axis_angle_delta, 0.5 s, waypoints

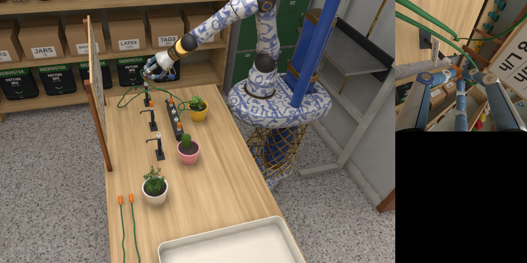R 616 -63 171, 74 -20 -64, 62 -18 76, 11, tips 0 -19 146, 9 5 145, -10 5 145. Base. Camera 752 1067 953, -23 -66 -71, -96 28 5

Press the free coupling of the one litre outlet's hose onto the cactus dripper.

position: 0.0 -0.1 -1.3; rotation: -0.15 -0.96 -0.23 0.9; gripper: 0.0; thumb: 0.0 0.0 0.0; index: -0.6 -0.1 -0.3; middle: 0.7 -0.2 -0.3
base: 0.0 0.0 0.0
